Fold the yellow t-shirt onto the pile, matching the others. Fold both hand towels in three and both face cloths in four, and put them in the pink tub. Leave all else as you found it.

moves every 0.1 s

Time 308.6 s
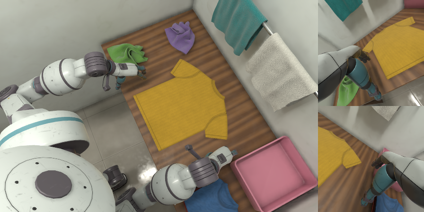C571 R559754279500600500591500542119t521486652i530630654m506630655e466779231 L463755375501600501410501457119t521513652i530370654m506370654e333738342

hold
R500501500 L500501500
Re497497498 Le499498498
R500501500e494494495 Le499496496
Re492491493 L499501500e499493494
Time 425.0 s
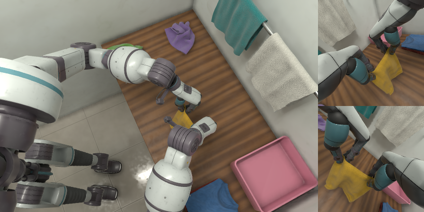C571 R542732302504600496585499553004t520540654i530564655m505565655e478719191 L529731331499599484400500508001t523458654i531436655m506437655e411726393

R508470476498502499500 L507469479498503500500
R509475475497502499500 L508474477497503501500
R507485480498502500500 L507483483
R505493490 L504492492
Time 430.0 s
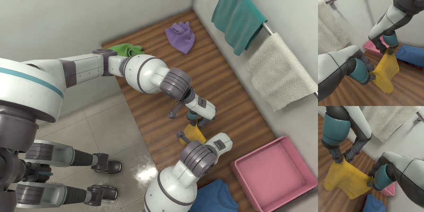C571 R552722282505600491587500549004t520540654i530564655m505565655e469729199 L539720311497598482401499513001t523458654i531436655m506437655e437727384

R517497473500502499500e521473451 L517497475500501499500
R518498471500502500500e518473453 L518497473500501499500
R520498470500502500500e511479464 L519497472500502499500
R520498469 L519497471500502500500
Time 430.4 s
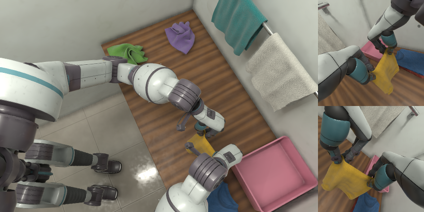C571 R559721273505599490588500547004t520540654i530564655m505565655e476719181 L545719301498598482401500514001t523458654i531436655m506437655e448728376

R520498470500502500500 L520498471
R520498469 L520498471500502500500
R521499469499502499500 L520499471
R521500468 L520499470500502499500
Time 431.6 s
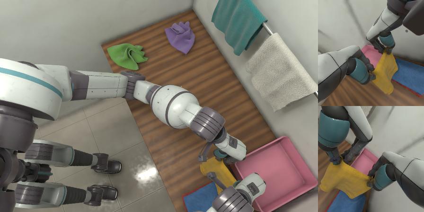C571 R574720248506599489590500543004t520540654i530564655m505565655e475714169 L561718277497598483402500518001t523458654i531436655m506437655e467728357

hold
hold
hold
hold
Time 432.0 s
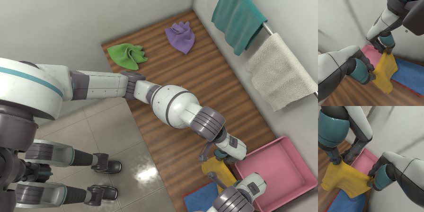C571 R575720248506599489590500543004t520540654i530564655m505565655e476714169 L561718277497598483402500518001t523458654i531436655m506437655e467728357

hold
hold
hold
hold
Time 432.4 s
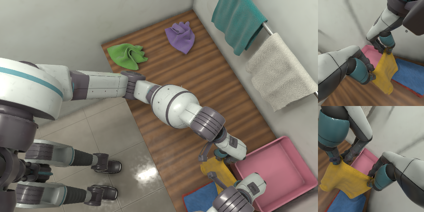C571 R575720248506599489590500543004t520540654i530564655m505565655e476714169 L561718277497598483402500518001t523458654i531436655m506437655e467728357

hold
hold
hold
hold
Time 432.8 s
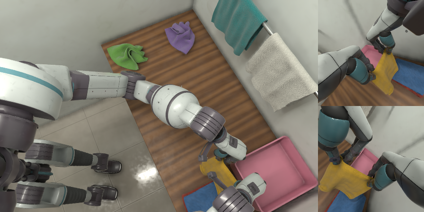C571 R575720248506599489590500543004t520540654i530564655m505565655e476714169 L561718277497598483402500518001t523458654i531436655m506437655e467728357

hold
hold
hold
hold
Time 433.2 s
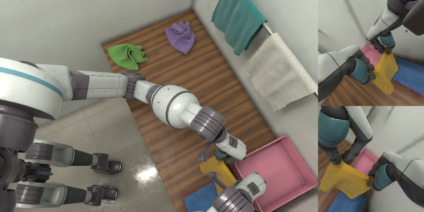C571 R575720248506599489590500543004t520540654i530564655m505565655e476714169 L561718277497598483402500518001t523458654i531436655m506437655e467728357

hold
L501500501
R501500499
R502500499 L501500501 B499502499
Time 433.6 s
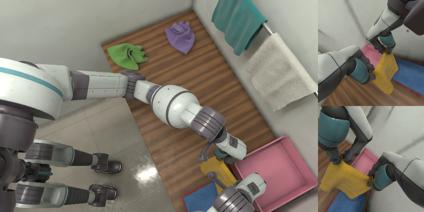C571 R575720248506599489590500543004t520540654i530564655m505565655e476714169 L561718277497598483402500518001t523458654i531436655m506437655e467728357

R503500499 L502500501500500500500 B498503497
R504500500500499500500 L503500502500499500500 B497504496
R504499501 L503499502 B496505495
R505499500500499500500 L503499501500499500500 B495506494
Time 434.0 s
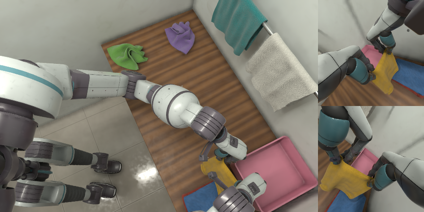C571 R575720248506599489590500543004t520540654i530564655m505565655e474713171 L562718277497598483402500518001t523458654i531436655m506437655e467728357

R506500500500499500500 L503500501500499500500 B494507493
R507500500500498500500 L504500501500499500500 B494509492
R508500501 L505500501500499500500 B493510491
R509500502500498499500 L506500502500498500500 B493510490
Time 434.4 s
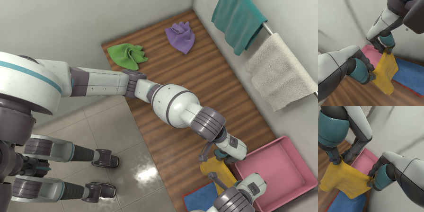C571 R575720248505599489590500543004t520540654i530564655m505565655e471712174 L561718277497598483402500518001t523458654i531436655m506437655e468728358

R509501501500498500500 L506501502500498500500 B492511490
R509500500500498500500 L506500502500498500500 B491512489
R510499501500498499500 L507499502500498500500 B491512488
R510499502500498499500 L507499503500498500500 B491513488
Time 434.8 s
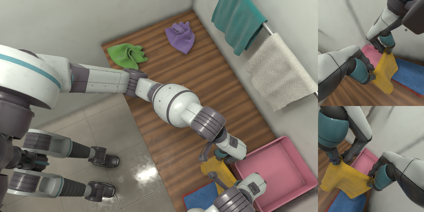C571 R575720249505599489590500543004t520540654i530564655m505565655e467711177 L561718277497598483402500518001t523458654i531436655m506437655e469727360

R511499501500498500500 L508500502500498500500 B490513488
R511501501500497500500 L508500502500497500500 B490514487
R510500502500497500500 L508500502 B490514487
R511499501500497499500 L507499502500498500500 B490514487
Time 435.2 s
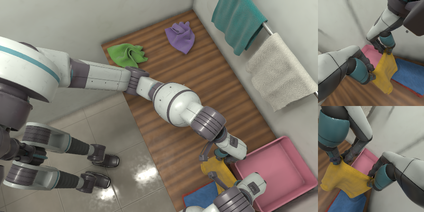C571 R575720249505599489590500543004t520540654i530564655m505565655e463709183 L562718277497598483402500518001t523458654i531436655m506437655e471727362

R512499501500498499500 L507500502500498500500 B489514487
R511501501500498500500 L507500502500497499500 B490514487
R510501501500498500500 L507500502 B490513487
R510500501500497499500 L508500502500498500500 B490513488
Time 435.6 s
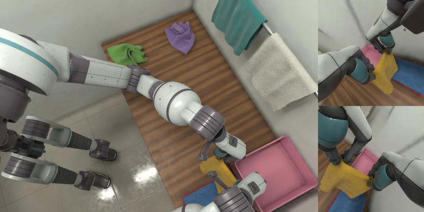C571 R575720249505599489590500543004t520540654i530564655m505565655e459707188 L561718278497598483402500518001t523458654i531436655m506437655e471726364

R510500501 L508501501500498500500 B491513488
R510499501500498500500 L507500501500498500500 B491512489
R510500501499498500500 L506499502500498500500 B492511489
R509500500499498500500 L506499502500498500500 B492511490
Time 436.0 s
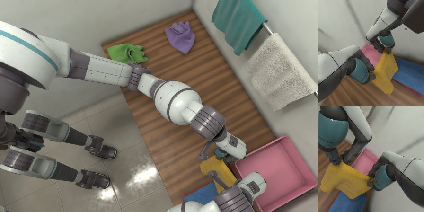C571 R575720249505599489590500543004t520540654i530564655m505565655e456705193 L561718278497598482402500518001t523458654i531436655m506437655e473726365

R508500500500498499500 L505500501500498500500 B493510491
R507500500 L505501501 B493509492
R507500500500499500500 L505500501501499500500 B494508492
R506500499500499500500 L504499501 B495507493
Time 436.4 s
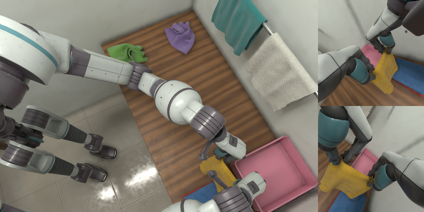C571 R575721249505599489590500543004t520540654i530564655m505565655e453704197 L561718278496598483402500518001t523458654i531436655m506437655e474725366

R505499499 L503500501500499500500 B496506494
R504501499500499500500 L503501501 B496505496
B497503497
R502500499 L501499502500500499500 B498502498
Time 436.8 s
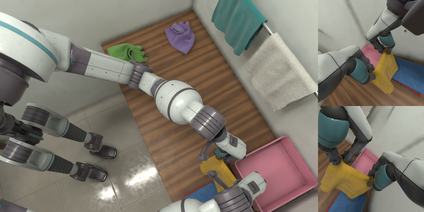C571 R575720249505599489590500543004t520540654i530564655m505565655e452703199 L561718278496598483402500518001t523458654i531436655m506437655e474725367

hold
L500501500500500500500
hold
R501500498
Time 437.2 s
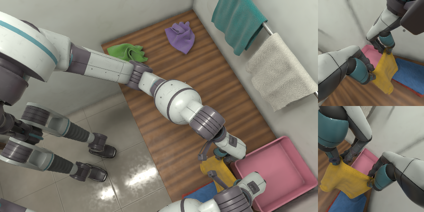C571 R575720249505599489590500543004t520540654i530564655m505565655e452703199 L561718278497598483402500518001t523458654i531436655m506437655e474725367

L500500501
hold
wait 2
R500500500 L500500500
hold
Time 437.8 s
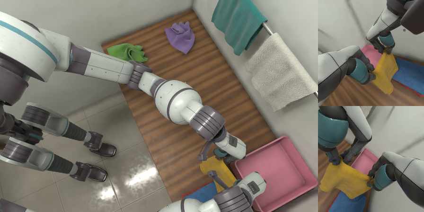C571 R575720249505599489590500543004t520540654i530564655m505565655e452703199 L561718278497598483402500518001t523458654i531436655m506437655e474725367

R501500498 L501500499
R506501491 L506501493
R511501484500501500500 L511501486500501500500
R515501479 L514501482
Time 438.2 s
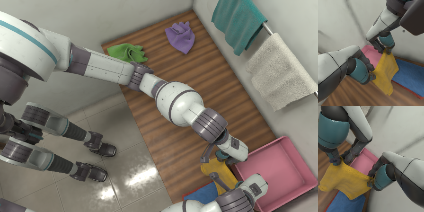C571 R576720247505599489591500542004t520540654i530564655m505565655e452702199 L563718275497598483402500518001t523458654i531436655m506437655e475724364

R516501478499501499500 L515501480500501500500
R517501477499501499500 L516501480500502500500
R517500477499502499500 L516500479
R517500477 L516501480500502499500
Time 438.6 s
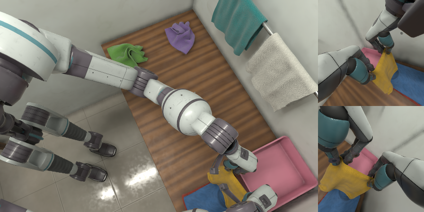C571 R583721238505599488591500541004t520540654i530564655m505565655e455698198 L570719266496598483402499520001t523458654i531436655m506437655e480721356

R516501477 L515501481
R515501479500501499500 L514501482
R513500482 L513500484500501500500
R508499488499501499500 L507501491
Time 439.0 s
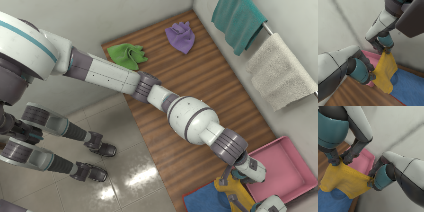C571 R589721230505599488592500540004t519540654i530564655m505565655e457694198 L576720258496598483402499521001t523458654i531436655m506437655e483718349

hold
hold
hold
hold
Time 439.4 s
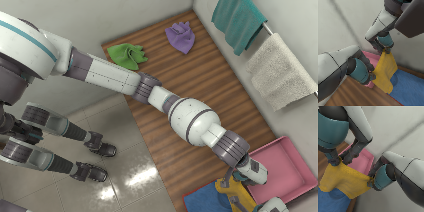C571 R590721229505599487592500540004t519540654i530564655m505565655e458694198 L576719258496598483402500521001t523458654i531436655m506437655e484718348

hold
hold
hold
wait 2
R501500498
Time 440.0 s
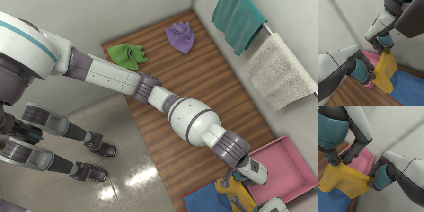C571 R590721229506599487592500540004t519540654i530564655m505565655e458694198 L576720258496598483402500521001t523458654i531436655m506437655e484718349

hold
R502501499501500498500 L501501501500500498500
R503503499502500495500 L502503502499500495500
R504505499503499493500 L503505503498499493500
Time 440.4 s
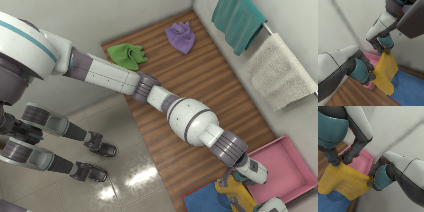C571 R591722230510599489591495540004t519540654i530564655m505565655e456695198 L577720258500598482402504521001t523458654i531436655m506437655e483719349

R505505500503499492500 L503506503498498492500
R505505500503499491500 L503506503498498491500
R505506500504499491500 L503506503498499490500
R505506500504499491500 L504507503498498490500
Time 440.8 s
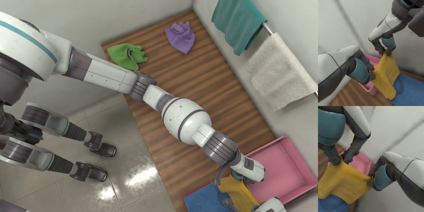C571 R593725231521598495589483541004t519540654i530564655m505565656e452701197 L579723259514597480403517518001t523458654i531436655m506437655e478723353

R506506500504499491500 L504507503498498491500
R505506501503499491500 L503506503498498491500
R504506501503499492500 L503506503498499492500
R503503500503499494500 L502505502499499494500
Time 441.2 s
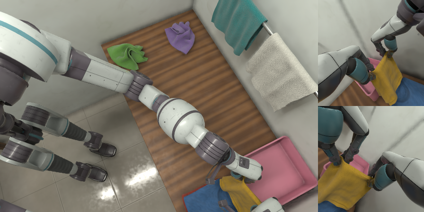C571 R595726231531595499587472542004t519540654i530564655m505566656e449706197 L581725259524594478405528515001t523458654i531436656m506437655e473727355

hold
hold
R501500499
hold
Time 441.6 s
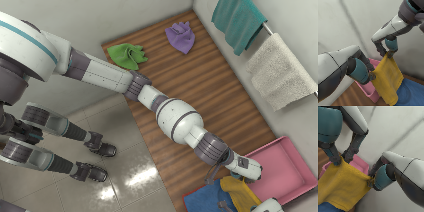C571 R595727231533594500586470542004t519540654i530564655m505566656e448707197 L582725260527594478406530514001t523458654i531436656m506437655e472728356

hold
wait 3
R495504496 L494504498
R489508494 L488509495
R485510492 L484510493e491507502
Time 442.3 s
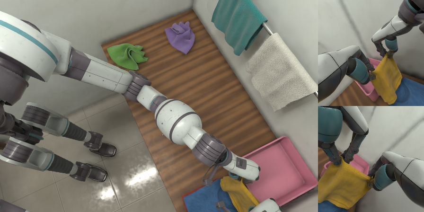C571 R593729231533594500586470542004t519540654i530564655m505566656e446709196 L580727259527594478406530514001t523458654i531436656m506437655e471729356

R485507491500500499500 L483507492e492506502
R484504490 L483504492500500499500
R482504490500500499500 L481505492
R482503490501500499500 L480505491500500499500
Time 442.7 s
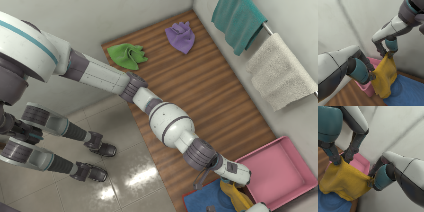C571 R586731227534594500585469542004t519540654i530564655m505566656e439713192 L572730255528593478406531513001t523458654i531435656m506437655e467732355

R481503490501500499500 L479504490500500498500
R480505489501500498500 L478506490
R480506489 L478507491499500498500
R480508489501500498500 L478508491499500498500
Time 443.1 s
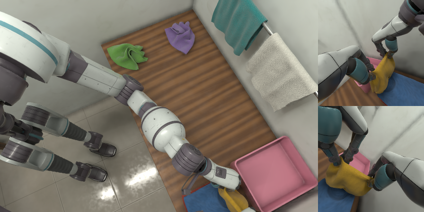C571 R579733224536593501585467541004t519541654i530564655m505566656e430717187 L565732252530593477406533513001t523458654i531436656m506437655e461736354

R480508489501499498500 L478509490500500498500
R479510489501499498500 L478510490500500498500
R480510489501500498500 L478512490500500498500
R480513489501500498500 L479513491500500498500e485508501
